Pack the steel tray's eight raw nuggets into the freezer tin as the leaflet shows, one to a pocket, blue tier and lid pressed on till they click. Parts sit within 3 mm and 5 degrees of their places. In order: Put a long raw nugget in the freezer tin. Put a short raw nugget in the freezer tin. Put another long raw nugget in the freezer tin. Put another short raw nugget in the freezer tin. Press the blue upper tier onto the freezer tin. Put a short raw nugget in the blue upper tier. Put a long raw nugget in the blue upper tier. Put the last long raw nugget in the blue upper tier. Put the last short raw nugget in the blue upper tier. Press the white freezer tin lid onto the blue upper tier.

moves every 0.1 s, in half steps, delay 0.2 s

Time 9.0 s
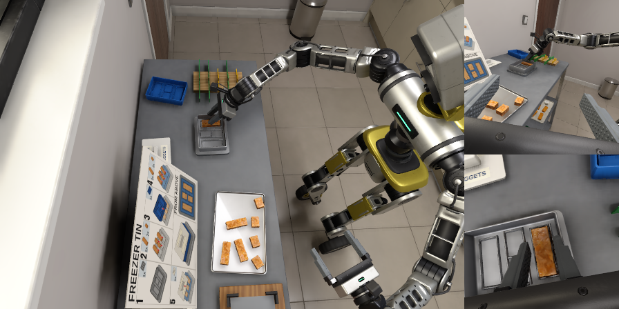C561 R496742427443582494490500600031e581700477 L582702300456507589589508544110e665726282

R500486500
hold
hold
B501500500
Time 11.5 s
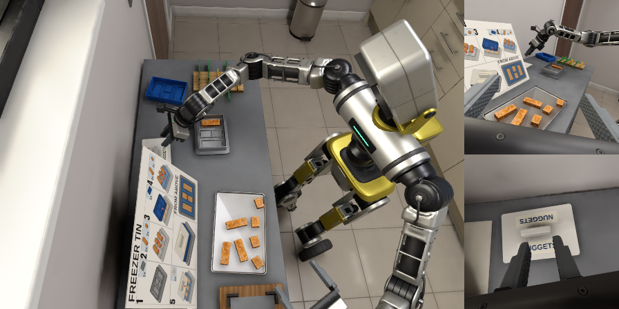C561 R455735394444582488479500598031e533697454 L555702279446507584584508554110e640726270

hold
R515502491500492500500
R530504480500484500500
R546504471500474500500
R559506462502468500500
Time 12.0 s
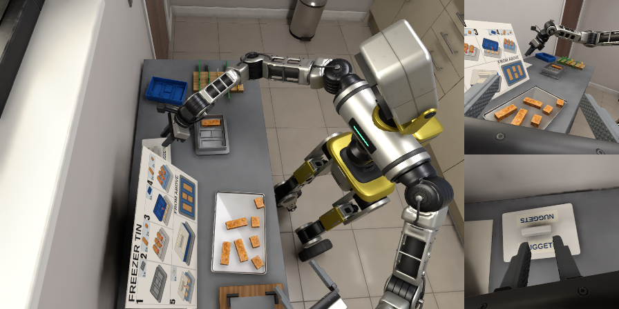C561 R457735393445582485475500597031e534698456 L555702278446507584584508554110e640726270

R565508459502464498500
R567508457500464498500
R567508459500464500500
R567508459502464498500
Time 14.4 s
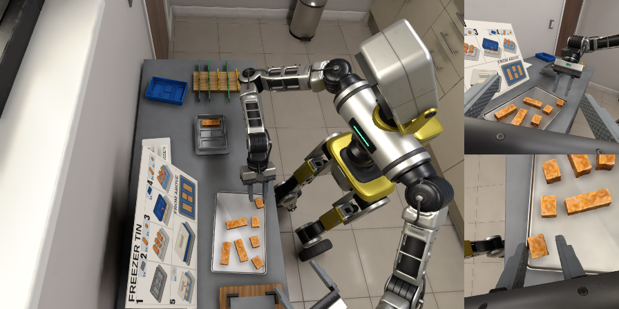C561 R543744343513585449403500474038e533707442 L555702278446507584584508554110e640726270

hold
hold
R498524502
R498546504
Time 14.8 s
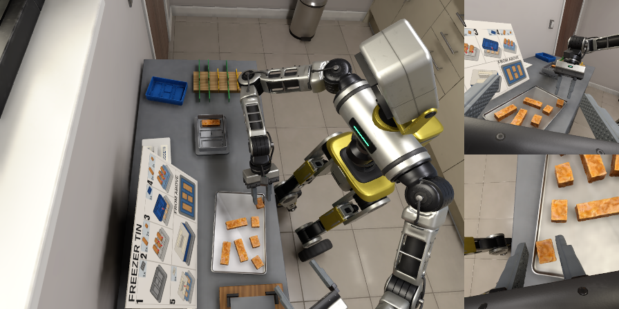C561 R544744342515585449404500471038e533707442 L555702278446507584584508554110e640726270

R498542504
R498524500
R500512500500498500500
hold
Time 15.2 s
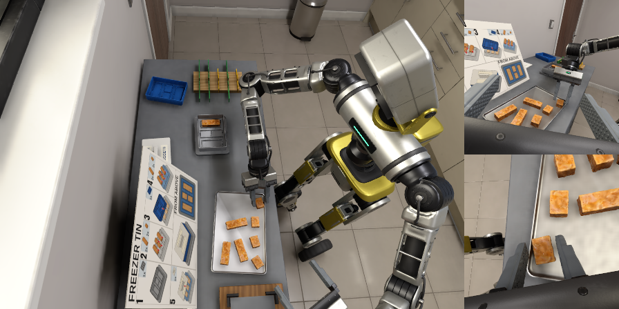C561 R544752343515585449404500472038e534710443 L555702278446507584584508554110e640726270

R500500500500500500500
R500500500500500500462
R500500500500500500500
hold
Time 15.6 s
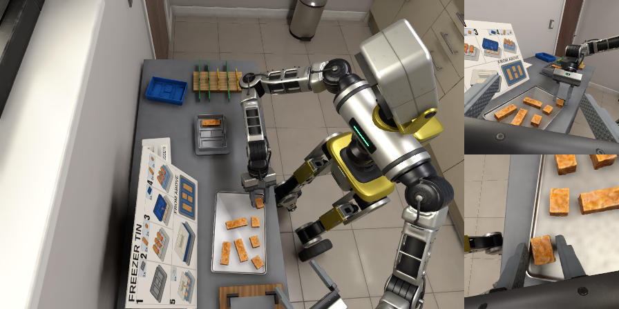C561 R544753343515585449404500471026e535710443 L555702278446507584584508554110e640726270

hold
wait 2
R500476500
R496452504500504500500
R483452519500516500500
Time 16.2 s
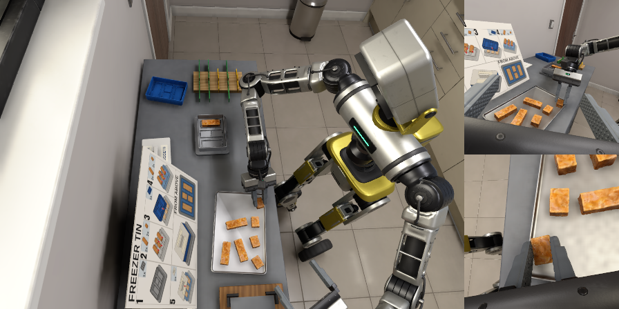C561 R544751343515585449404500471024e534709443 L555702278446507584584508554110e640726270

R471464536500528500500
R462476545500534500500
R460486549500536500500
R460490549500536500500
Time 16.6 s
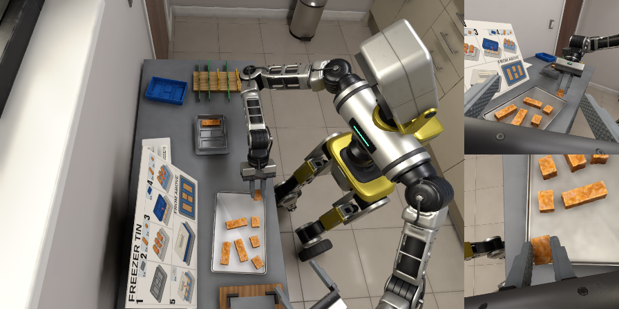C561 R538742349506585447401500489024e534705450 L555702278446507584584508554110e640726270

R460492551500538500500
R460492551500538498500
R460492551500536500500
R460494551500536500500
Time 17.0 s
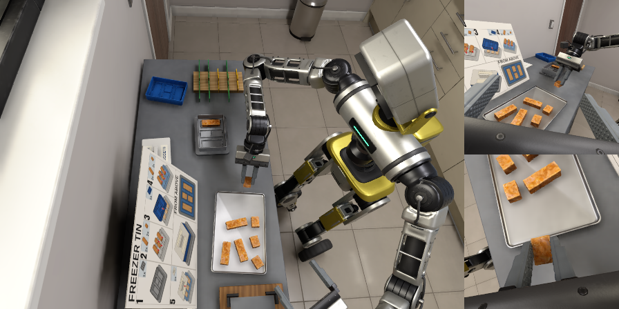C561 R529740361491585447401500517024e538702461 L555702278446507584584508554110e640726270

R462496551500538500500
R462496551502538500500
R460496551502538500500
R460498553500538500500
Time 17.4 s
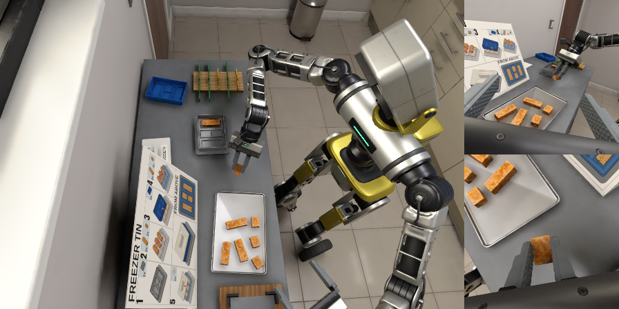C561 R521739372477585452410500544024e542699470 L555702278446507584584508554110e640726270

R460498553500538500500e516478531
R462500553500536500500
R462500553500536500500
R462500553500538500500
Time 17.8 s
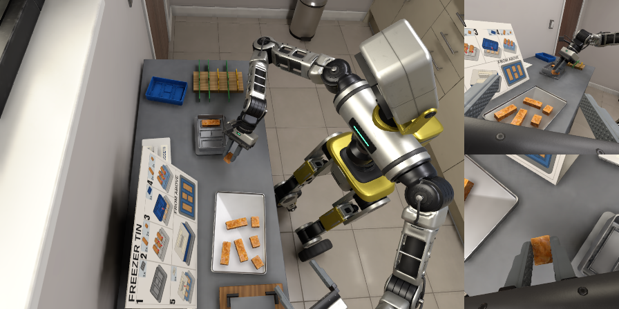C561 R513739382466585460424500565024e545696475 L555702278446507584584508554110e640726270

R460500553502538500500
R462504553502538500500
R464504555500538500500
R464504555500538500500
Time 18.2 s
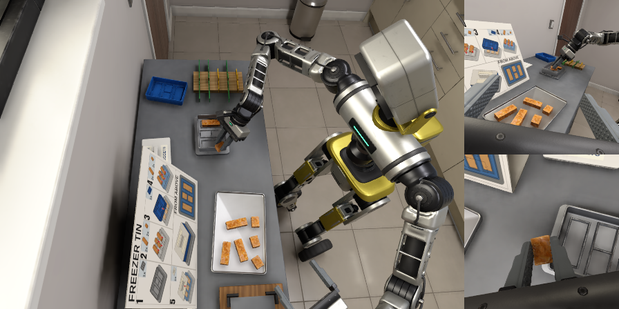C561 R504739395455585473449500586024e549693480 L555702278446507584584508554110e640726270

R462504555500536500500
R464506555502536500500
R466506552502536500500
R473504542500530500500
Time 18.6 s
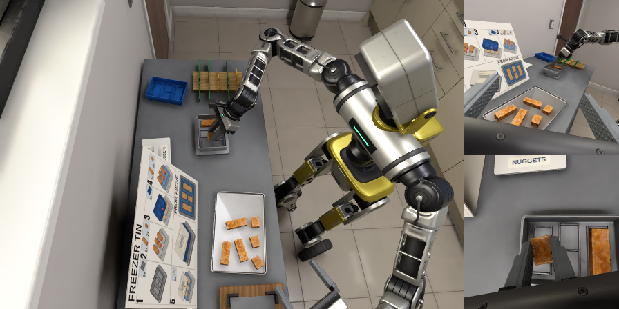C561 R496740408449585486475500597024e551692482 L555702278446507584584508554110e640726270

R482504529500520500500
R491502515500510502500
hold
hold
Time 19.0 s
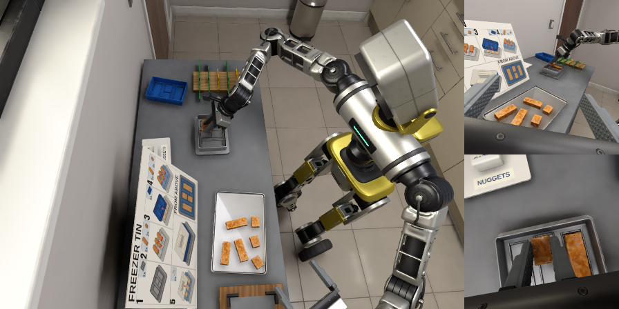C561 R491741414447585495491500600024e551692482 L555702278446507584584508554110e640726270

R500500500
R500504500
R498524500
R496544498
R498540498
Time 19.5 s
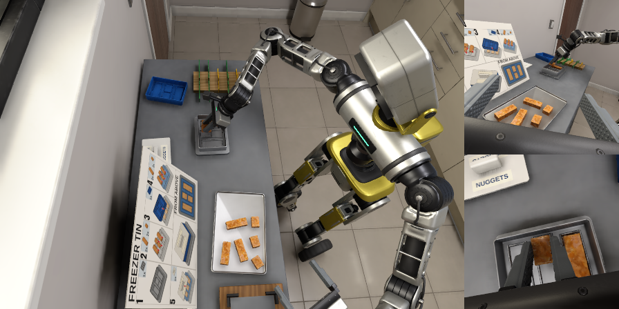C561 R491741415447585495491500600024e552692482 L555702278446507584584508554110e640726270

R500524498500498498510
R500510500500498498507
R500504500500500500500
hold
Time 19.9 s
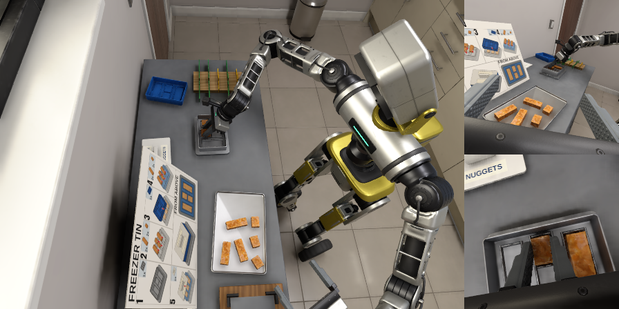C561 R491749414448585495490500599033e551695482 L555702278446507584584508554110e640726270

hold
hold
R500476500
R502456494
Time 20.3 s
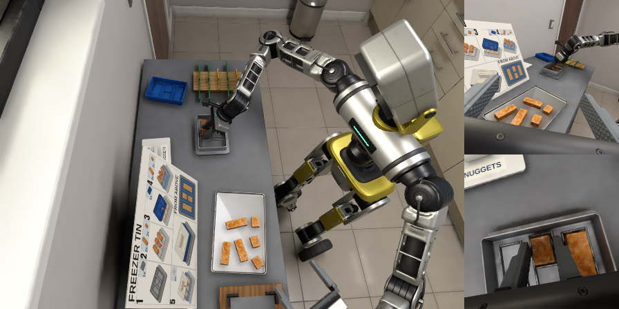C561 R491749414448585495490500600031e551695482 L555702278446507584584508554110e640726270

R511458467500498500500
R521472433500496500500e467516463
R529486412500496502500
R533498404500496502500
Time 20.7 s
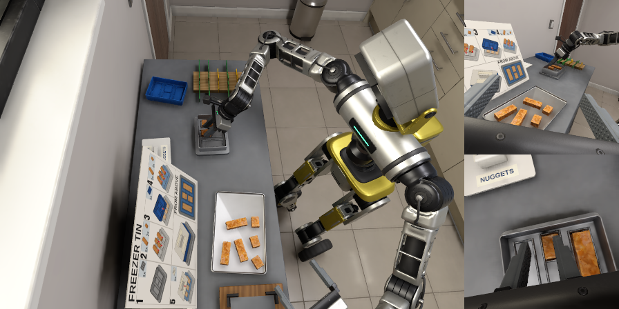C561 R493741407448585494489500599031e548695478 L555702279446507584584508554110e640726270

R534506402500496502500
R534506400500496502507
R534506400500496502500
R534506400500494502500
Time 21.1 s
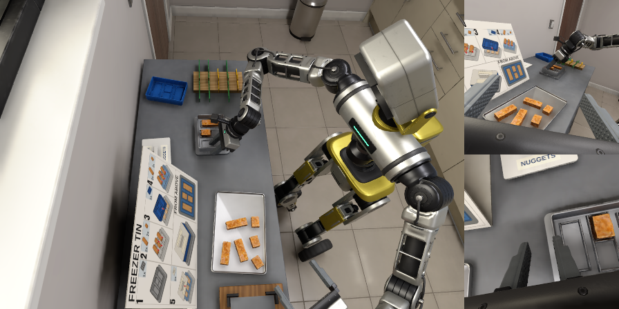C561 R500741388446584492486500599031e541702466 L555702278446507584584508554110e640726270

R534506402
R536506402500496502500e477504406
R536506400500494502500e473478406
R534504400500494502500e477470406
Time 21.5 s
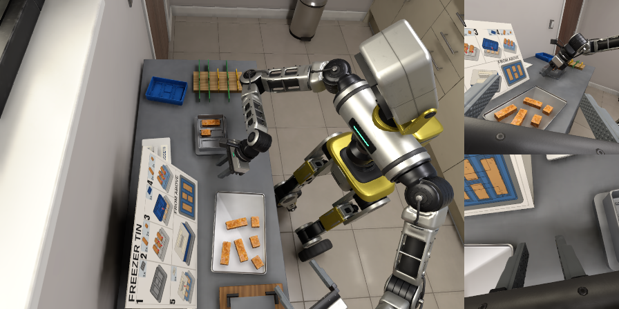C561 R507743367446584491483500599038e535709445 L555702278446507584584508554110e640726270

R534506400e485470405
R534506402498496502500e497478402
R534504402498494502500e503474406
R533504408500494500500e511478411
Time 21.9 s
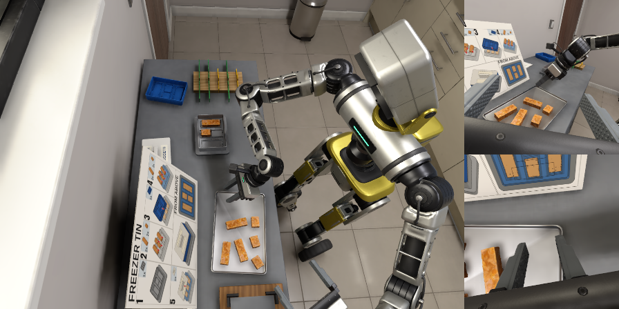C561 R515744342445582489479500598038e530703419 L555702278446507584584508554110e640726270

R526502426500496500500
R518502447
R510502475498498502500
hold
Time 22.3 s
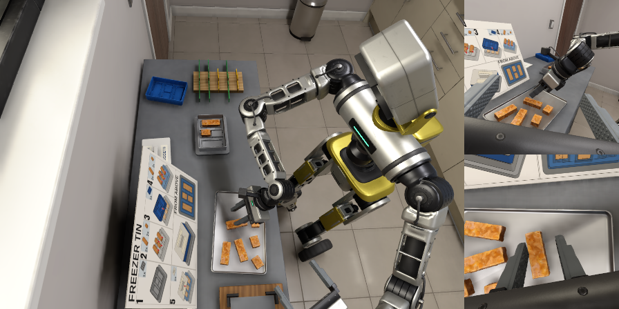C561 R521745325445582487477499597038e533700402 L555702278446507584584508554110e640726270

R500500500
hold
R500504500
R500524500
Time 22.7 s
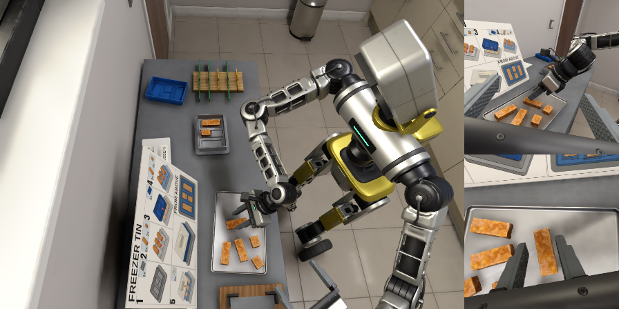C561 R521745325444582486476500597038e533700402 L555702278446507584584508554110e640726270

R500544500
R500540500
R500524500
R500510500
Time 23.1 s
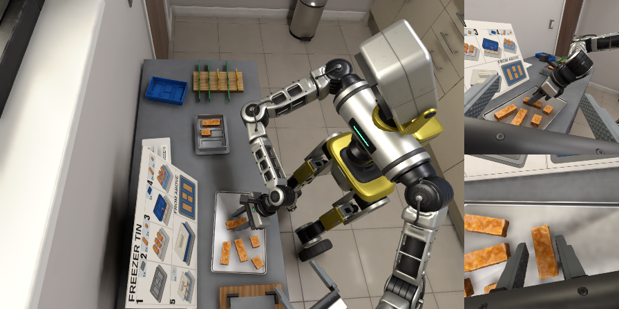C561 R521751324444582486476500597038e534703402 L555702278446507584584508554110e640726270

hold
hold
R500500500500500498462
hold
hold
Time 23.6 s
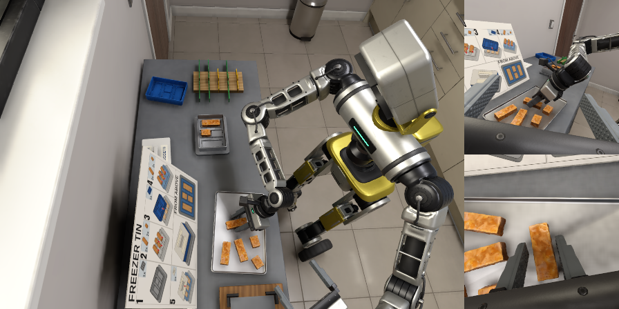C561 R521753324444582486476500597038e535704402 L555702278446507584584508554110e640726270

hold
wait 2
R500478500
R500456506
R489450533
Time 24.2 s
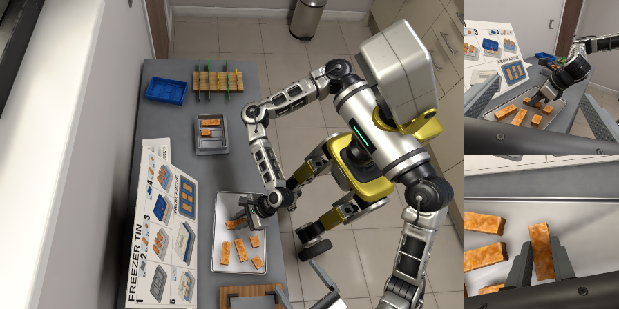C561 R521753324445582486476500597024e535704402 L555702278446507584584508554110e640726270

R479458565500502500500
R473470586500506500500
R471480594500506500500
R468486598502506500500
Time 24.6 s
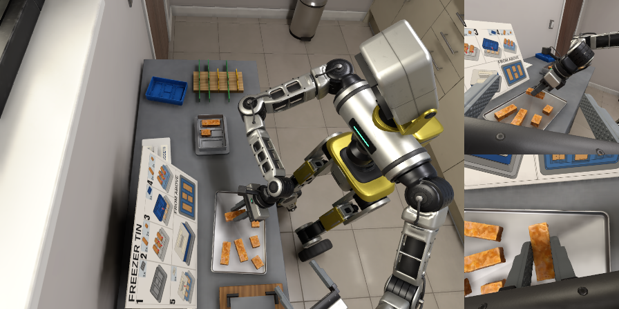C561 R518743334445582486477501597024e530700414 L555702278446507584584508554110e640726270

R468488600502506500500
R470490600500506500500
R470494598500506500500
R468498598502506500500
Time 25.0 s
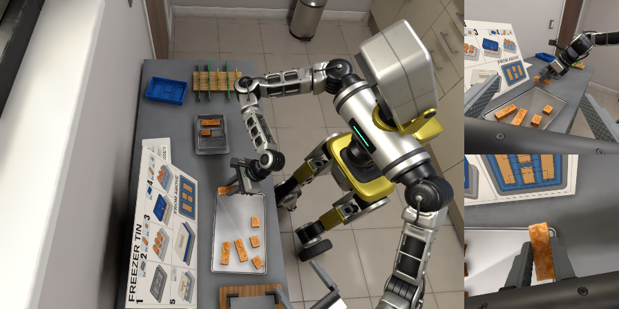C561 R512740356444582489481500598024e528697435 L555702278446507584584508554110e640726270

R468500598502506500500e521478598
R470502600500506500500
R470504600500506500500
R470506598500506500500
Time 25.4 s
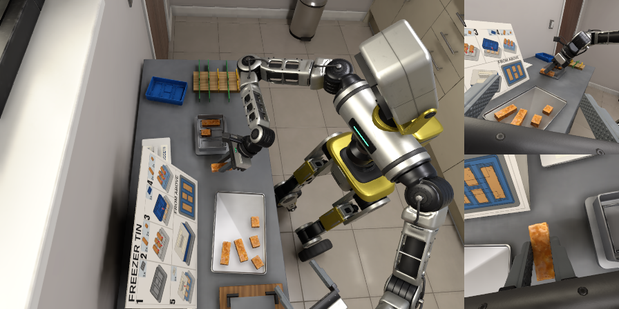C561 R506739375443582491485500599024e531695451 L555702278446507584584508554110e640726270

R471506592500504500500
R476506574500504500500
R484506553
R492502525
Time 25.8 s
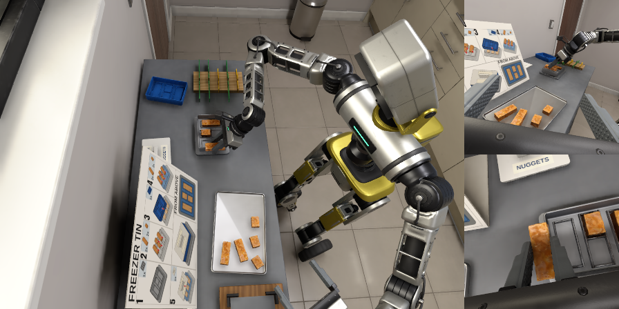C561 R499741398443582494489500599024e543690474 L555702278446507584584508554110e640726270

R497500508
hold
hold
R500526500
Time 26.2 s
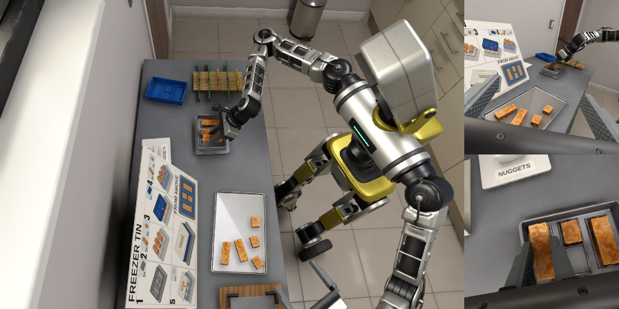C561 R498741403443582494490500599024e545689477 L555702278446507584584508554110e640726270

R500548500
R500544500
R502526500500500500510
R502510500500500500507
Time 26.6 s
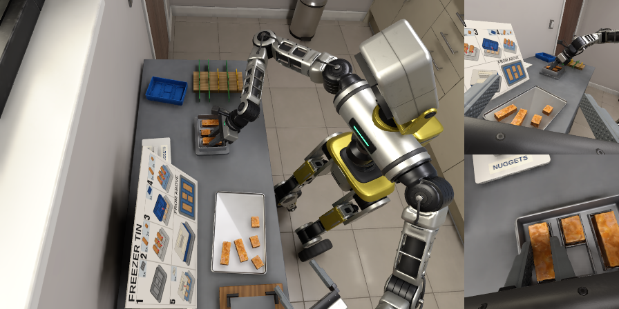C561 R497748403443582494490500599024e545691476 L555702278446507584584508554110e640726270

hold
hold
hold
hold
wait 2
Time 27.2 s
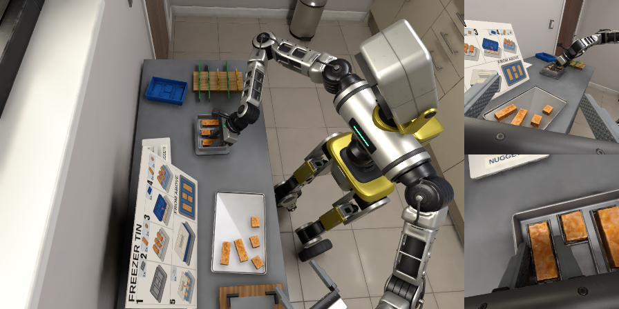C561 R498750403443582494490500599034e545692476 L555702278446507584584508554110e640726270

hold
hold
R498476500
R500454494500498500500e494478498
R514456473502486498500
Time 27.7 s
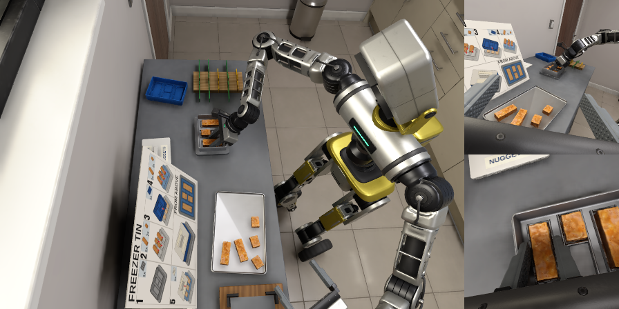C561 R498749403443582494490500599031e545692476 L555702278446507584584508554110e640726270

R526472448502472498500
R531490434500466498500
R533500430500462500500
R536504428500462500500
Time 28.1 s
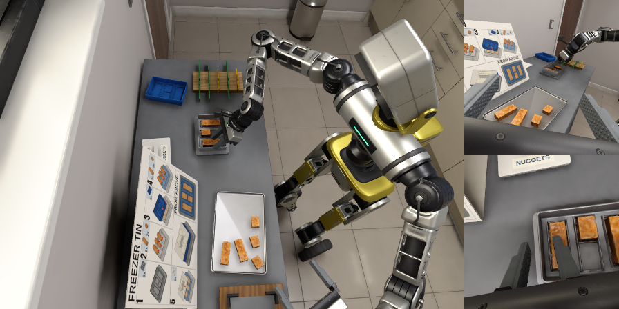C561 R501741395445583487476499597031e543689474 L555702278446507584584508554110e640726270

R535504430500462498503
R535504430500462498500
R535504430502462500500
R535506430502462500500e477502460
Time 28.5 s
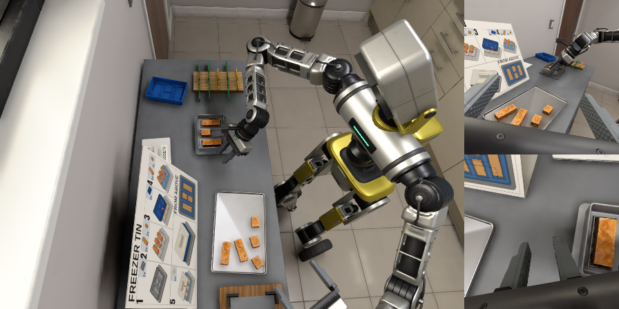C561 R509742380452583472449499586034e539691468 L555702278446507584584508554110e640726270

R535504430500462498500
R537502431500462498500
R537504433500462498500
R537504433500462498500
